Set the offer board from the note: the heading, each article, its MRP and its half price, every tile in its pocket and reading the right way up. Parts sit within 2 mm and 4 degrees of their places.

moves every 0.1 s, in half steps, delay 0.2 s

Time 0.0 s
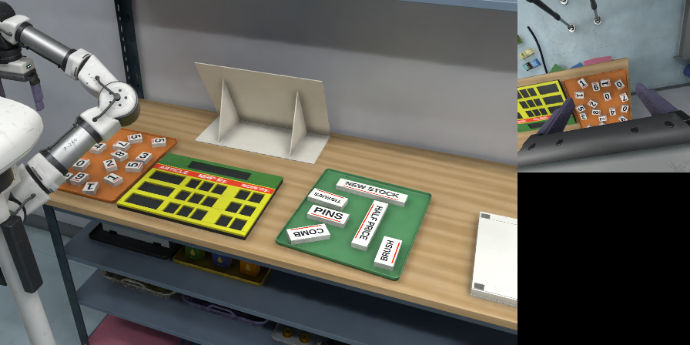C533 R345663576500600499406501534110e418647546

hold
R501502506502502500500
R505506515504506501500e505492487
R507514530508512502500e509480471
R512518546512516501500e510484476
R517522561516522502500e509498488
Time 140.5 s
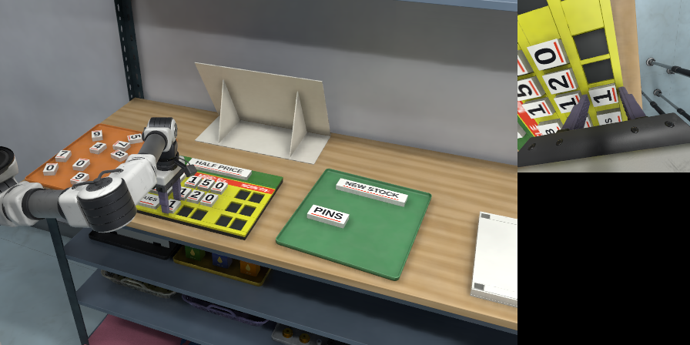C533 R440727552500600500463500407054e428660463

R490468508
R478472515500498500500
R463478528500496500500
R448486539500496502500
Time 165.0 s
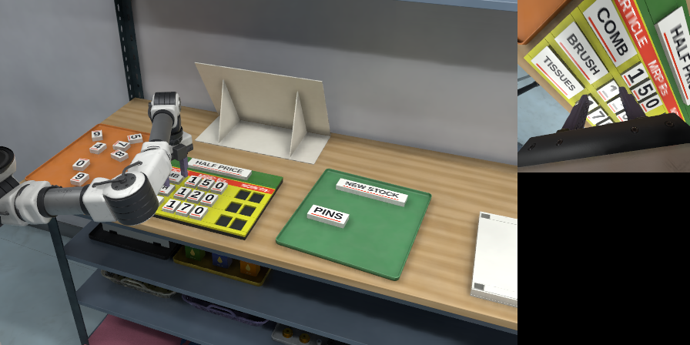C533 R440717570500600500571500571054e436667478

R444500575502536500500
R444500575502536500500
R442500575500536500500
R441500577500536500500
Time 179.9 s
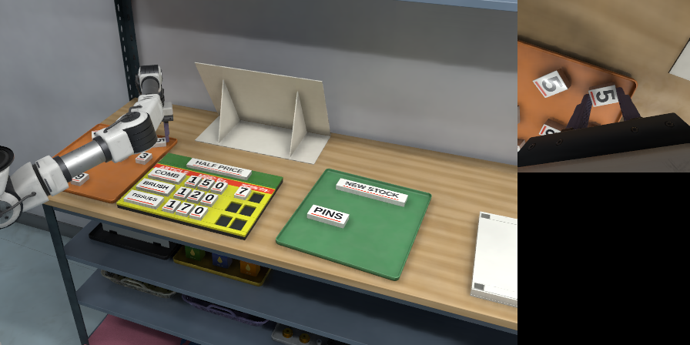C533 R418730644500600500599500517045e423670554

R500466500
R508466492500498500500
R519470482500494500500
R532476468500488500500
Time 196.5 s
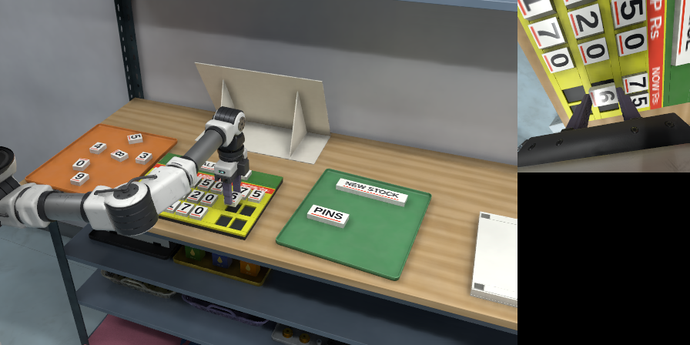C533 R483722552499600500537500593045e436672476

hold
hold
hold
R500508500
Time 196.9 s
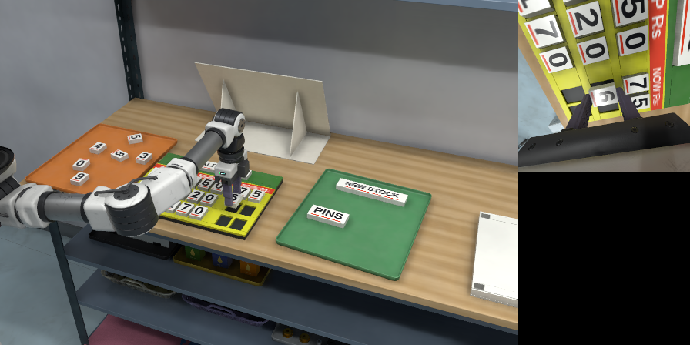C533 R483723552500600500537500593045e436672476

R500516500
R500516500
R500512502
R500510500
R500510500
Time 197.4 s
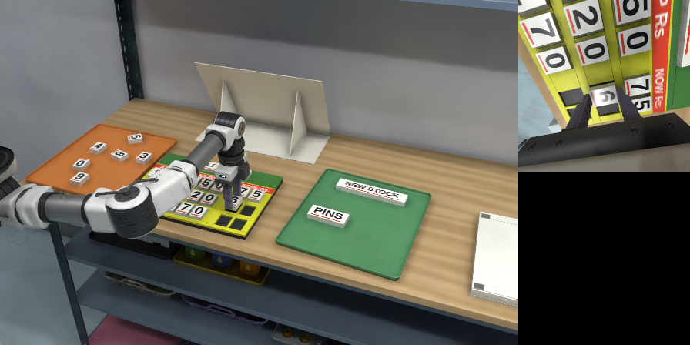C533 R483725553500600500537500593045e436673475

R500510500
R500508500
hold
hold
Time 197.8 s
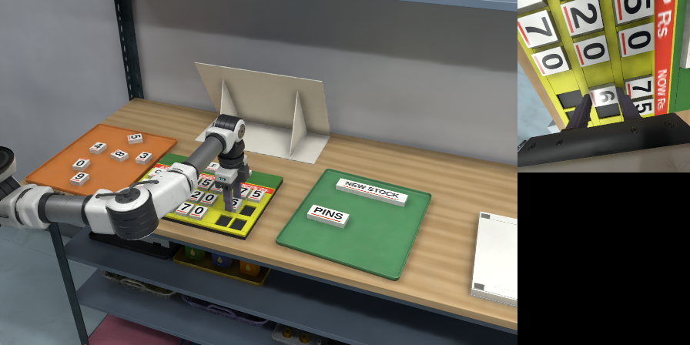C533 R483727553500600500537500593045e437674475

R500502500500500500515
R500502500500500500509
hold
hold
hold
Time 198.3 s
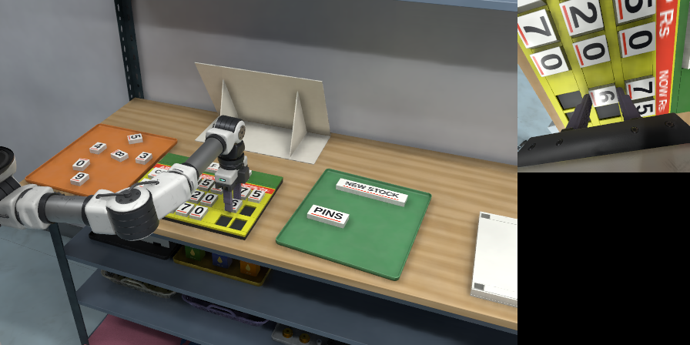C533 R483728553500600500537500593048e437675475

hold
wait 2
R500492500
R500484500
R500476500
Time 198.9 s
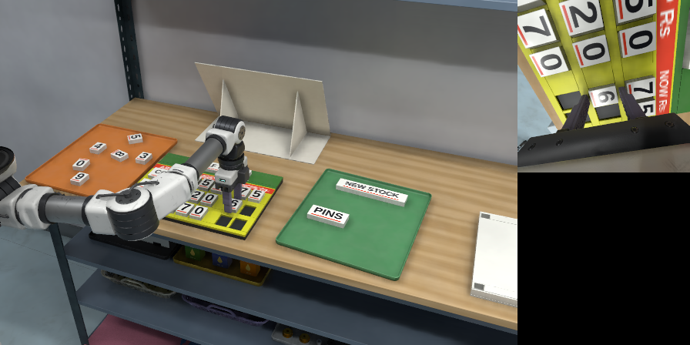C533 R483728553500600500537500593054e437675475

R498470501
R488468506
R474472513
R456478521500498500500
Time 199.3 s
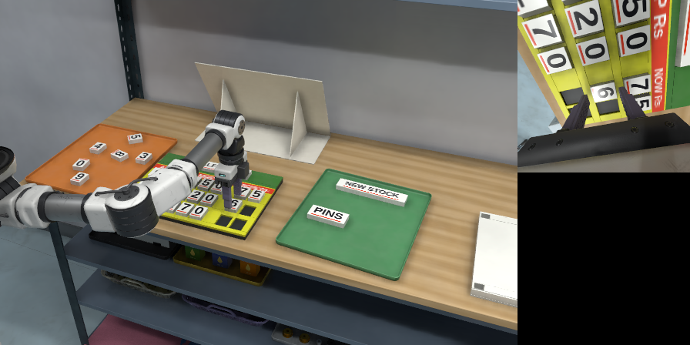C533 R482723553500600500537500593054e436672476

R440484529
R423490538500498500500
R410496545500496500500e503502507
R403498547e505500515
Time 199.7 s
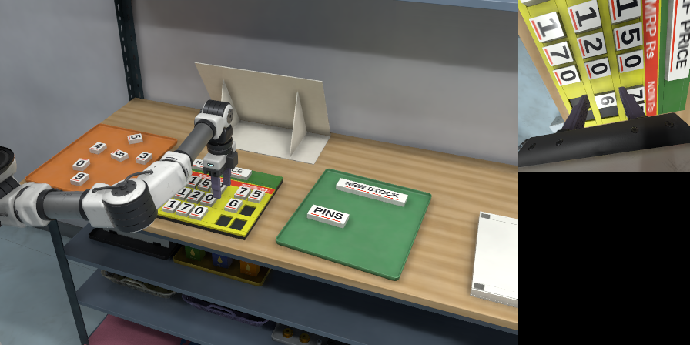C533 R473718557500600500536500593054e436669476

R403500547500498502500
R403500547500496502500
R403500545
R403500547502498500500
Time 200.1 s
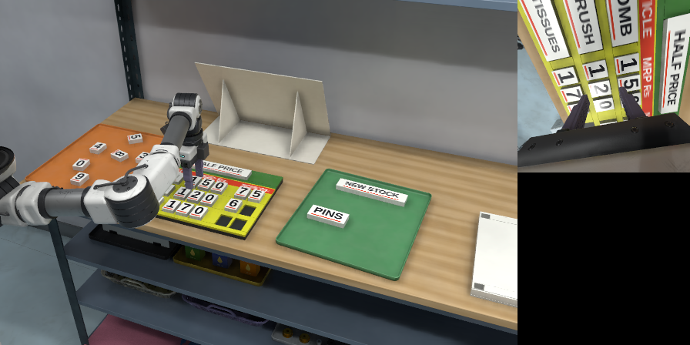C533 R453718567500600500534500594054e437668479

R405500548502496500500
R405500548
R403500545500498502500
R403500545500496502500
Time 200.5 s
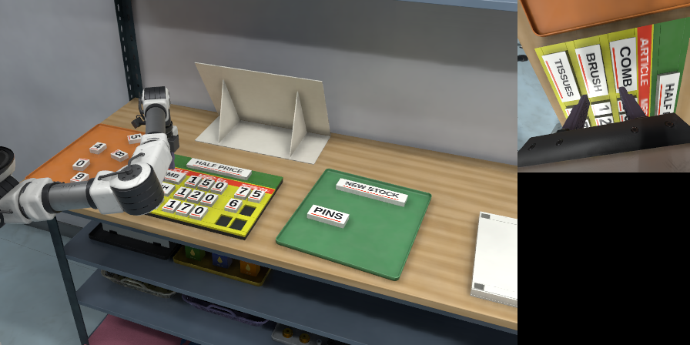C533 R432717577501600500532500595054e438666487

R403500547
R403500547
R405500548500496500500
R403502547
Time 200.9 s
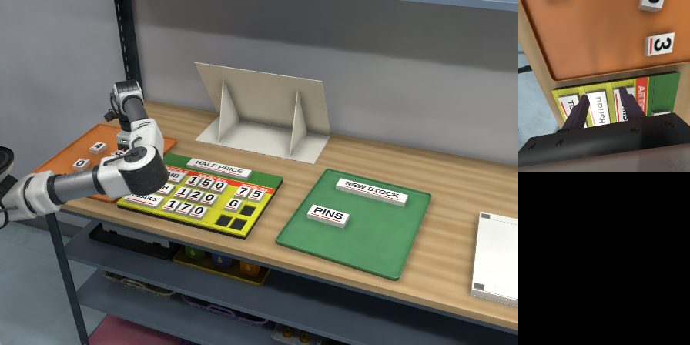C533 R411717587500600500530500595054e439663502

R403506545501498502500
R403510545501496502500
R405512546
R410514545500498500500
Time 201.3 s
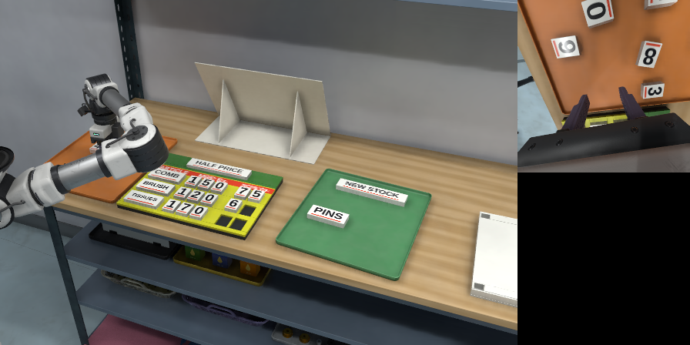C533 R389718597500600500528500596054e436660520

R419516539500498500500
R435514530
R454514522
R470510516502498500500
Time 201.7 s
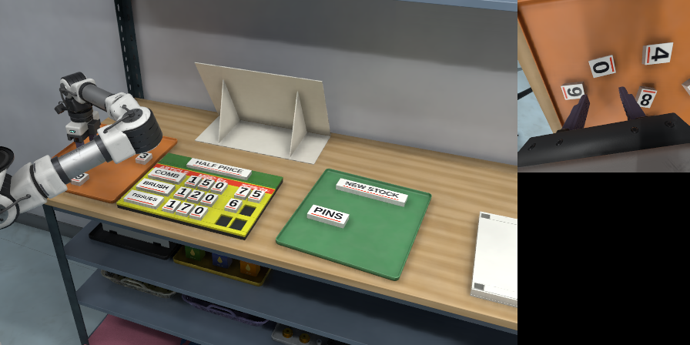C533 R370721607500600500526500597054e429660539

R482506508
R493502504
hold
hold
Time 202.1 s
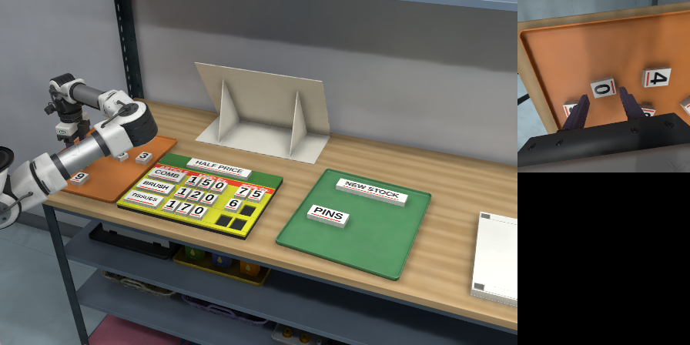C533 R362723610500600500525500597054e426660546

hold
hold
R500510500
R498520500
R498524500
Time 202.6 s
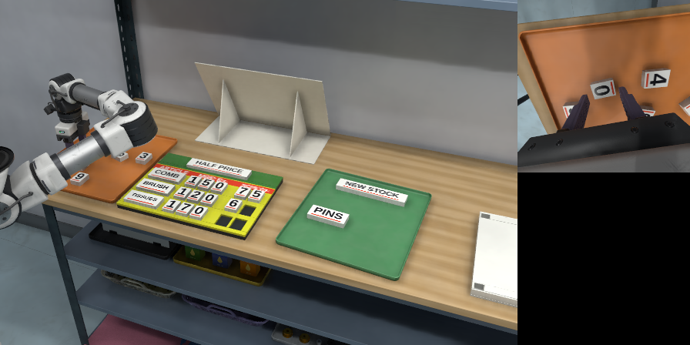C533 R362724611500600500525500597054e425660547

R498524500
R500520500
R500514500
R500506500
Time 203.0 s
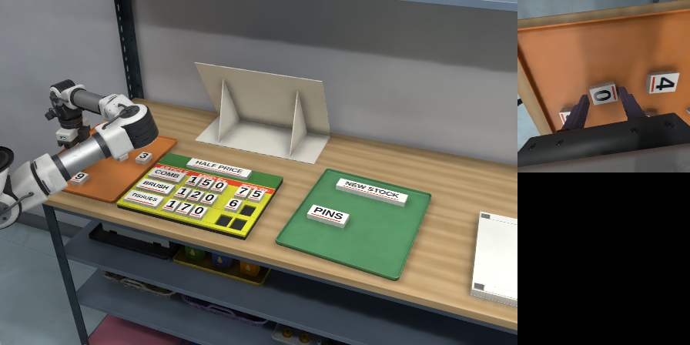C533 R362729611500600500525500597054e426662547

hold
R502500500500500500481
hold
R500500500
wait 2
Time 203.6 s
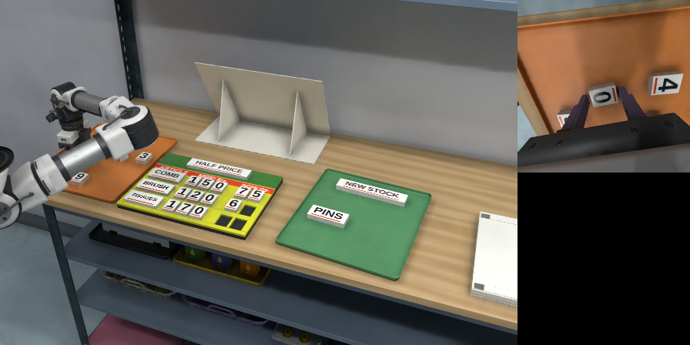C533 R362730611500600500525500597054e426663547

hold
hold
hold
R500492500
R500484500
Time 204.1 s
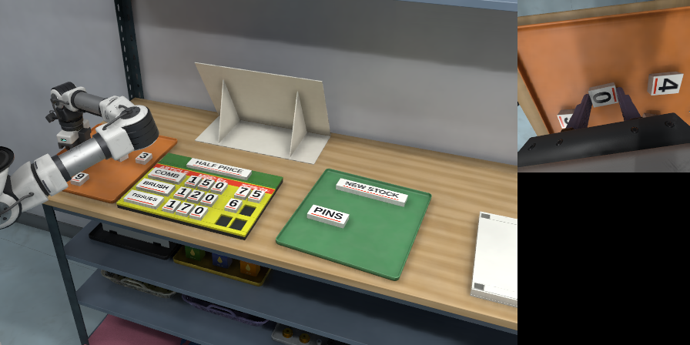C533 R362730611500600500525500597045e426663547

R500474500
R500466498
R507464496500504500500
R514468493500508500500
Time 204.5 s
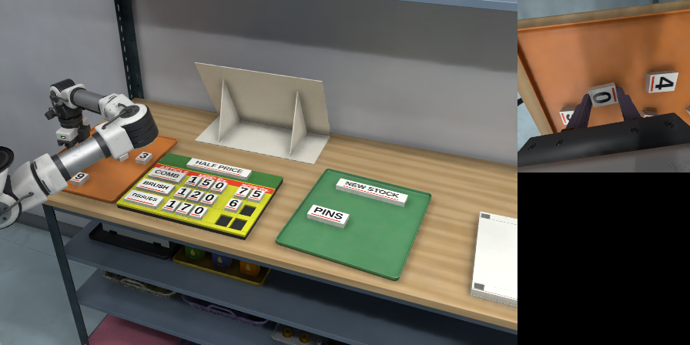C533 R362727611500600500525500597045e426662547

R523478489500516500500
R532484485498524501500
R541490481498530501500
R548494478500534500500
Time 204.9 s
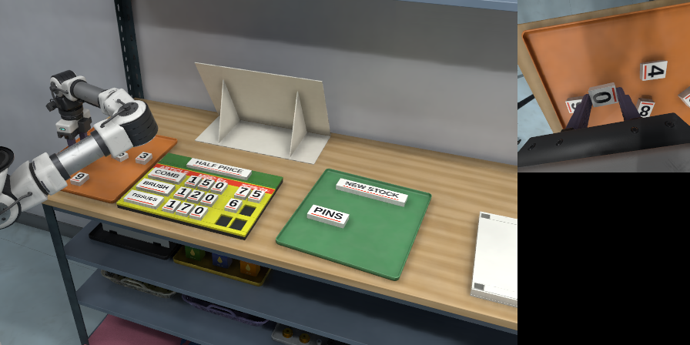C533 R365720609500600501531499595045e427658543

R551498477500536500500
R551500475500536500500
R551500475500536500500
R551500477500536500500
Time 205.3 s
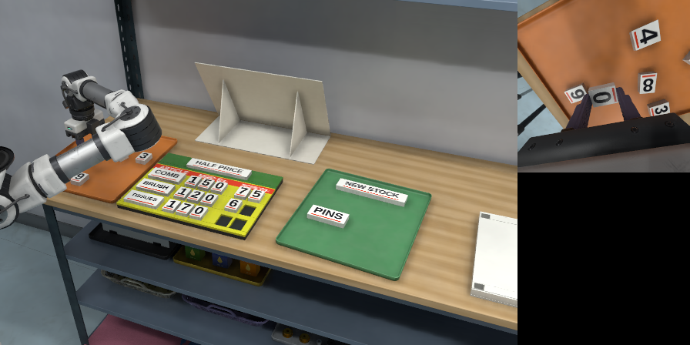C533 R375719605500600500554500584045e431656534

R551500477500536500500
R551500477498536500500
R551500475498536500500
R551500475500538498500
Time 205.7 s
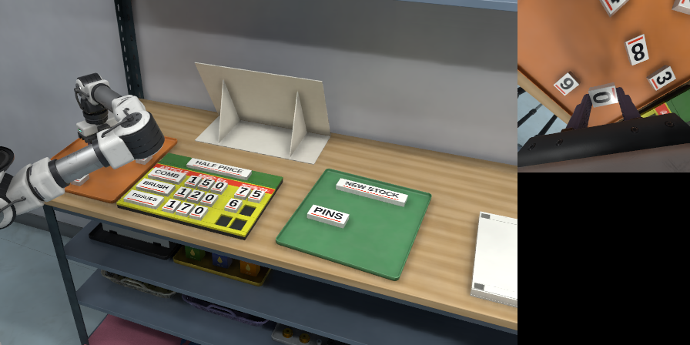C533 R386719599500600500575500566045e434655522

R551500475500538498500
R551500477500536500500e508506457
R551500477500536500500e513528460
R551500475500536500500e513532460
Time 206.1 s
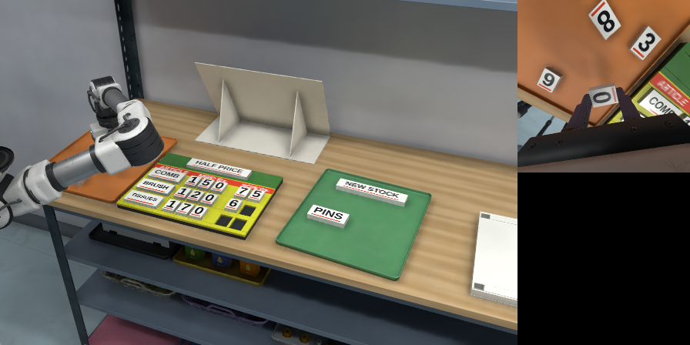C533 R397719594500600500590500543045e435653512

R551500475500536500500
R551500477500536500500
R551500477500536500500
R551500477500536500500
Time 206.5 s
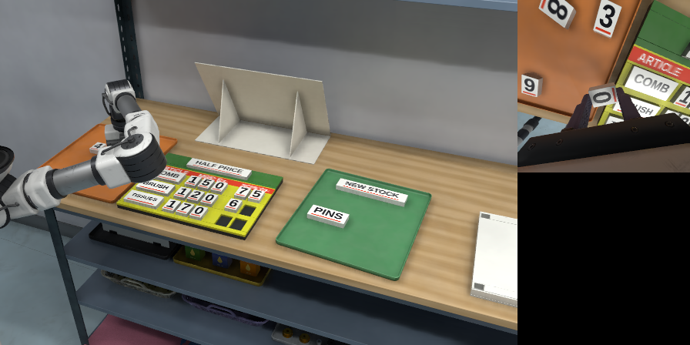C533 R408719588500600500599500516045e437658503

R551500477500536500500
R551500475500536500500
R551500475500538500500
R551500475500538500500
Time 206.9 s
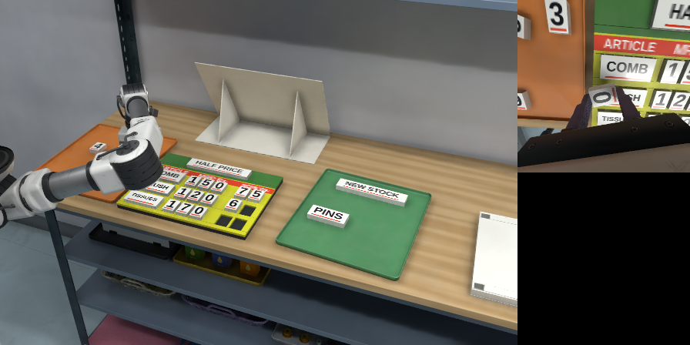C533 R419719583500600500599500489045e437657495

R551500477498536500500
R551498477500536500500
R551498477500536500500
R551500475500536500500
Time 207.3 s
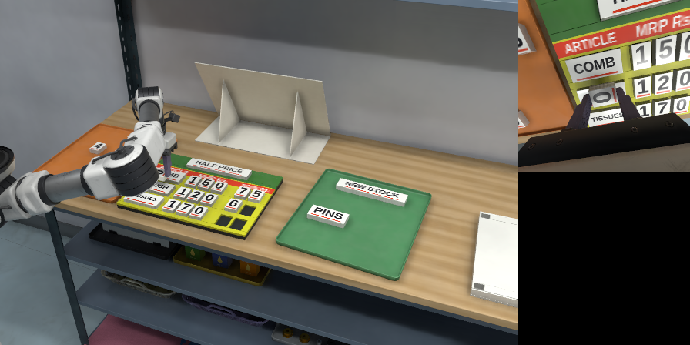C533 R431719578500600500592500461045e435656488

R551500475500536500500
R551500475500536498500
R551500477500536498500
R551500477500536500500
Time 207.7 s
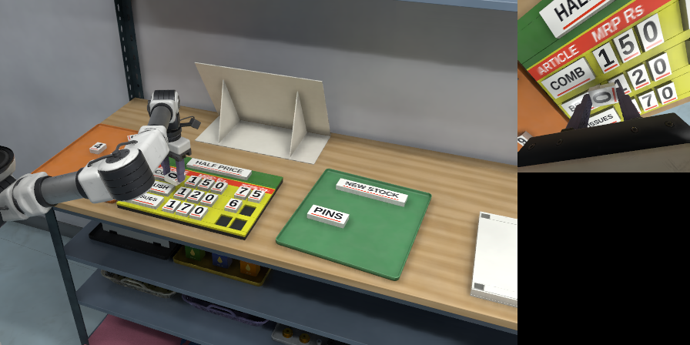C533 R442719573500600500578500437045e434656483

R551500477500536500500
R551500475500536500500
R551500475500536500500
R551500477500536500500
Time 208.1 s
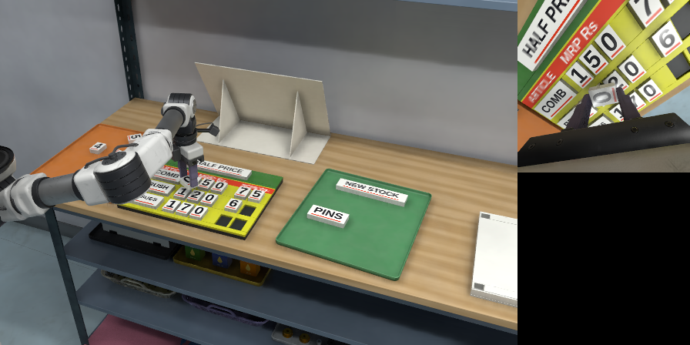C533 R453719567500600500558500418045e433655479

R551500477500538500500
R551500475500538500500
R551500475500536500500
R551500477500536500500
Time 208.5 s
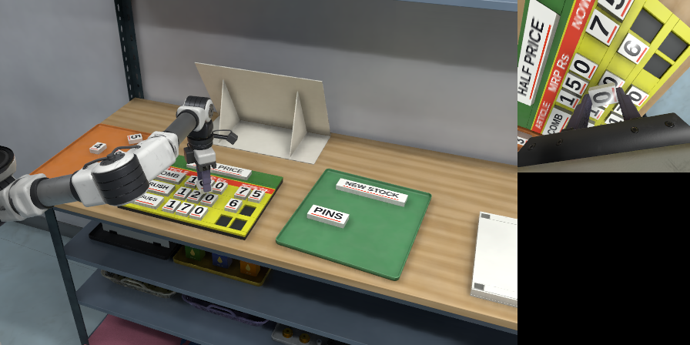C533 R464719562500600500532500405045e433655478

R551500477500536498500
R551500477500536498500
R551500475500536500500
R549500476500536500500
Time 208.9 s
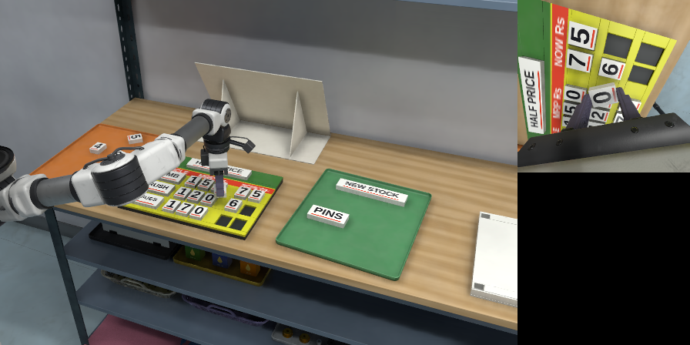C533 R475719557500600500505500400045e432655477

R546502478500534500500
R542506479500530500500
R535510483500524500500
R525512489498518500500
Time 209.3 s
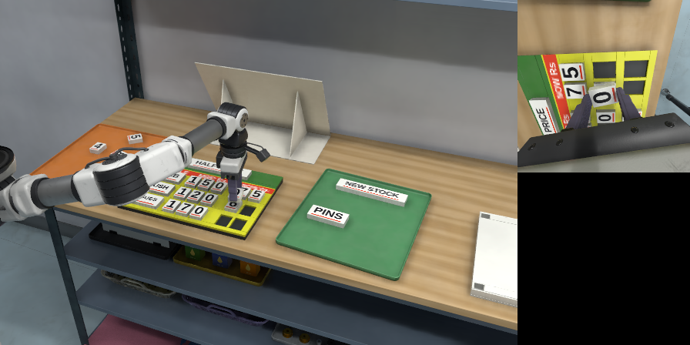C533 R486719551500600500478500402045e433656478

R516510493499512498500
R509508496500506498500
R505508497
R502508499
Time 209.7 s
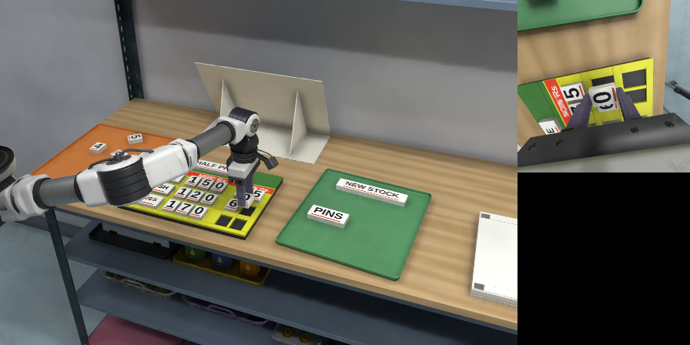C533 R492721549500600500464500407045e434657480

R500506500
hold
hold
hold
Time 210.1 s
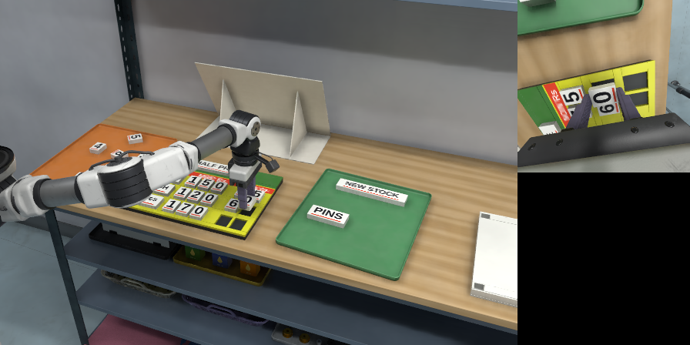C533 R492723549500600500463500407045e434658480

hold
R500508498500502502500
R503516497
R502518499500502500500
R502514500
R500510500
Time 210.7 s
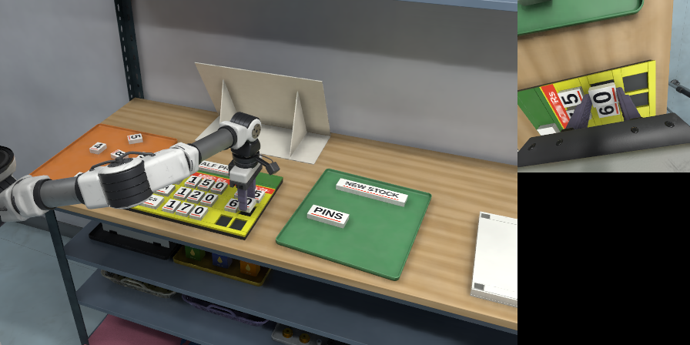C533 R493725548500600500463500407045e435659480

R500508500
R500508500
R500508500
hold
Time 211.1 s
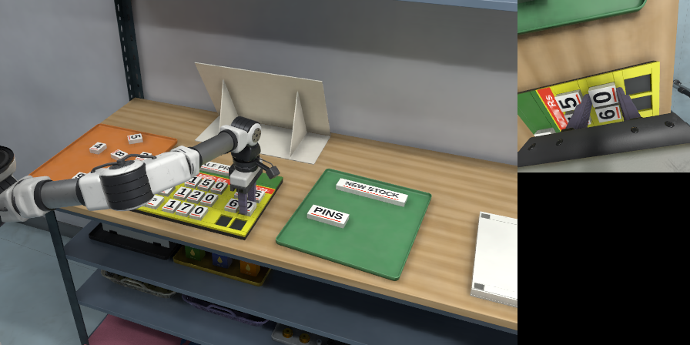C533 R493727548500600500462500408045e435660480

hold
hold
R500500500500500500514
R500500500500500500509
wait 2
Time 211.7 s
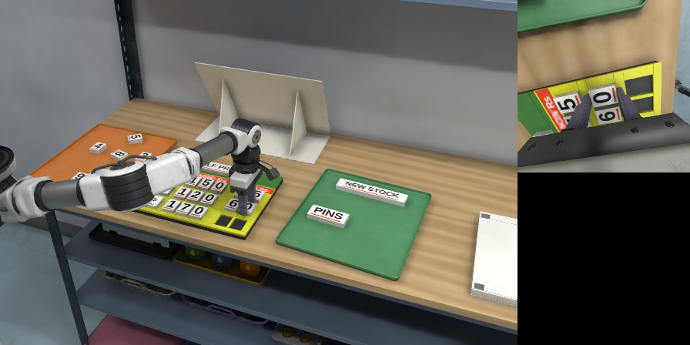C533 R493728548500600500462500407045e435660479

hold
hold
hold
hold
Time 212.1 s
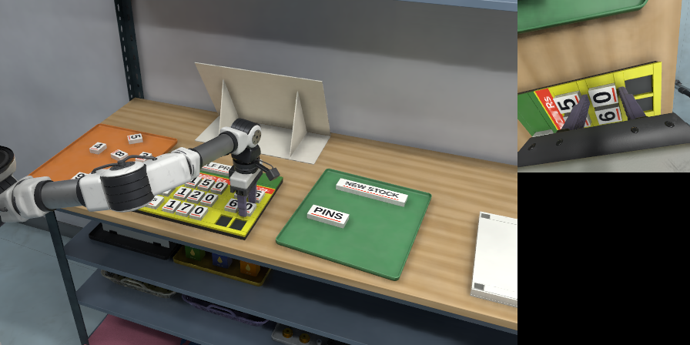C533 R493728548500600500462500407054e435660479

R500492500
R500484500
R500476500
R500470500
R490468506500496500500
R478472515500492500500
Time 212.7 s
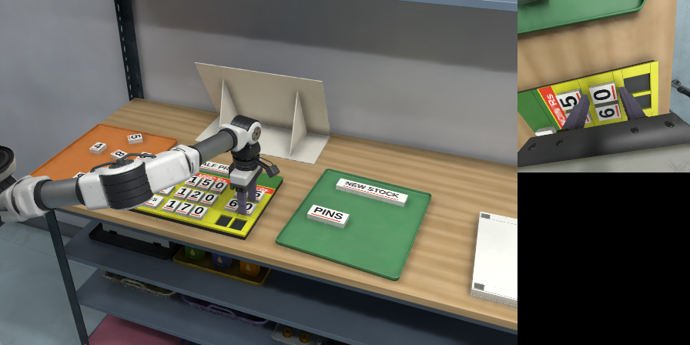C533 R493725548500600500462500407054e435659480

R463478528500488500500
R448484539500482500500
R433492550500476500500
R421496556500472500500e502500509
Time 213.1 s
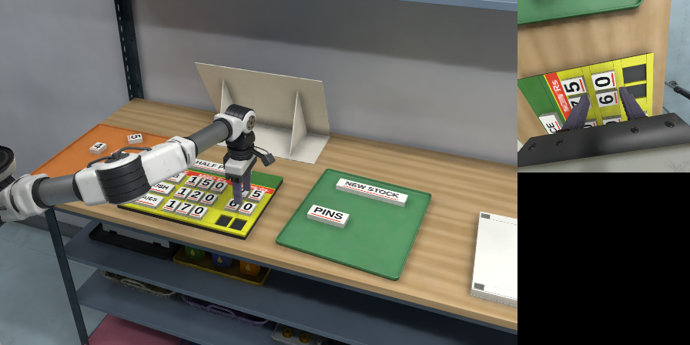C533 R488719552500600500467500406054e433655480

R416498561500470500500e510522511
R416500561500468500500e512524517
R418500561500468502500e508506527
R418500561500470502500e506496534
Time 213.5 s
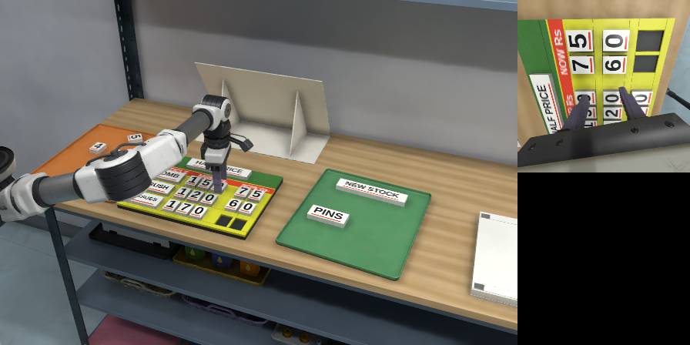C533 R472718563501600500487500401054e434656481

R416500561500470500500
R416500561500470500500
R416500561500470502500
R416500561500470502500
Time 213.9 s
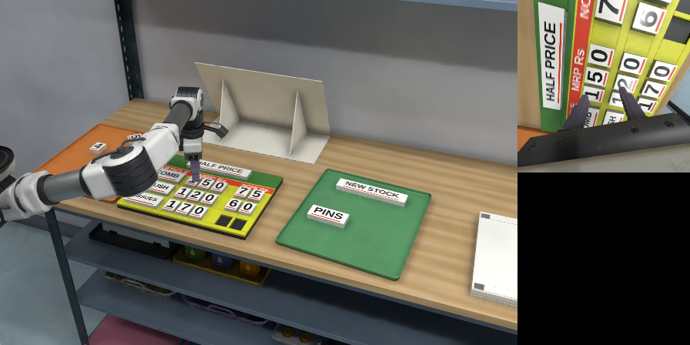C533 R454718577501600500511500401054e435656488

R418500561502470500500
R418500561502470500500
R417500559500470500500
R416500561500470500500
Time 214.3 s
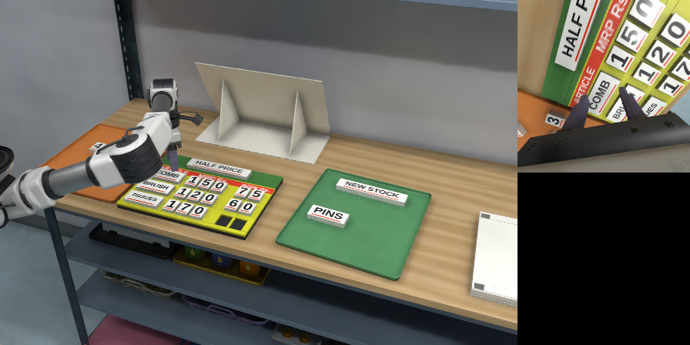C533 R435718590500600500533500406054e436655500

R416502561500470500500
R418504561500470500500
R419510559500470500500
R419512559501472502500
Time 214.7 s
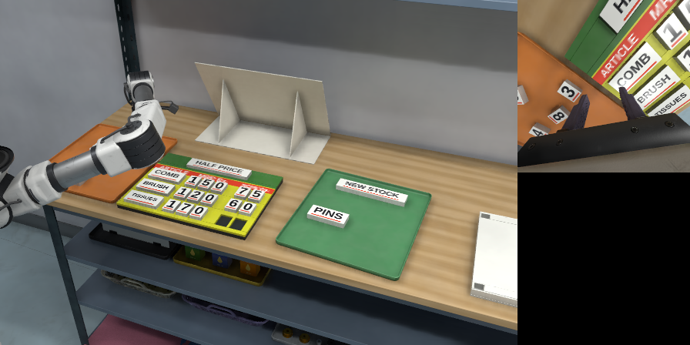C533 R417718603500600500554500416054e435655515

R423514556501474502500
R431516552500474500500e480518569
R443516540500480500500e483518556
R458514529502486500500
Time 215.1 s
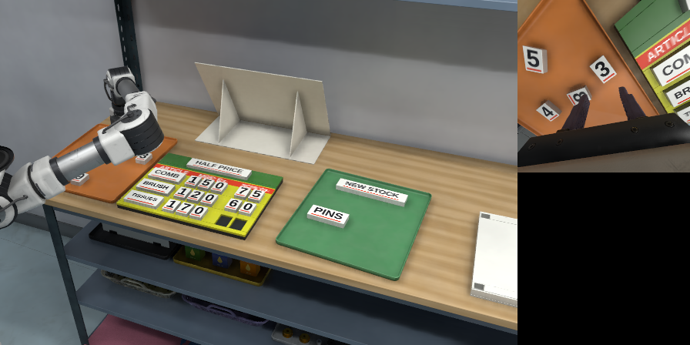C533 R400720616500600500571500429054e431657532

R475510519502490500500
R485506511500494500500
hold
R498502501
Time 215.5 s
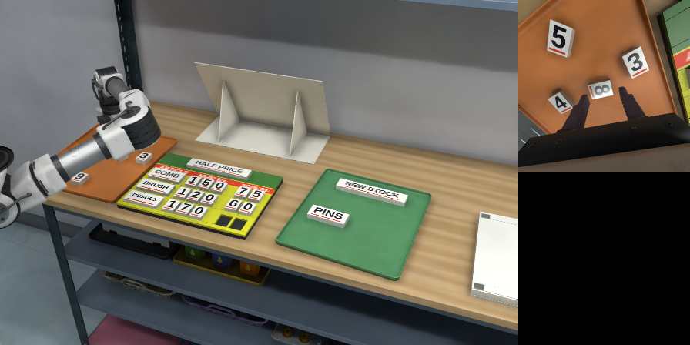C533 R390723623500600500579500439054e428660541

R500500500
hold
hold
R500510500
R500520500
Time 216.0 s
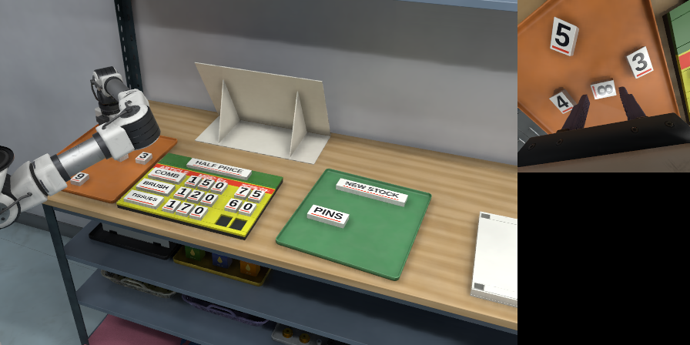C533 R389724624500600500579500439054e428660542

R500524502
R500524500
R500520500
R502512500
